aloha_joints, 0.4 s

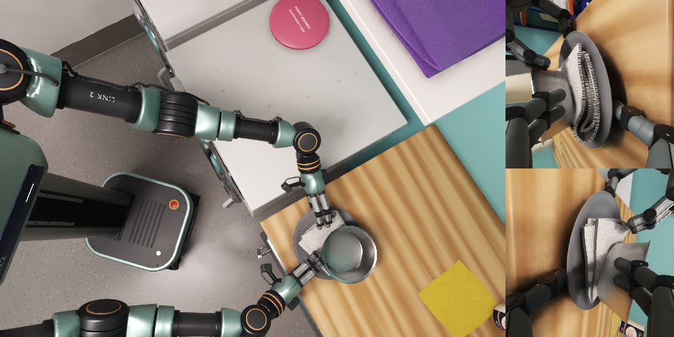R joints 44 -14 34 44 -46 -72, 715 66 88, 48 69 -55, 30 46 83, 53, tips 0 -33 143, 12 37 146, -12 37 147. L joints 44 12 35 67 -66 -87, 709 194 88, 44 -71 -55, -30 47 -83, 52, tips 0 32 143, 12 -37 147, -12 -38 147. Torso joints 813. Camera 545 112 1023, -5 17 -98, 96 27 0
[0.761, 0.208, 0.605, 1.167, -1.150, -1.517, 0.42, 0.000, 0.032, 0.143, 0.012, -0.037, 0.147, -0.012, -0.038, 0.147, 0.765, -0.241, 0.591, 0.761, -0.795, -1.258, 0.42, 0.000, -0.033, 0.143, 0.012, 0.037, 0.146, -0.012, 0.037, 0.147, 0.813]

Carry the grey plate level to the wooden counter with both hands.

[0.745, 0.225, 0.604, 1.174, -1.160, -1.526, 0.65, 0.000, 0.062, 0.144, 0.012, -0.037, 0.146, -0.012, -0.038, 0.147, 0.724, -0.228, 0.643, 0.747, -0.826, -1.245, 0.65, 0.000, -0.062, 0.144, 0.012, 0.038, 0.146, -0.012, 0.038, 0.147, 0.811]
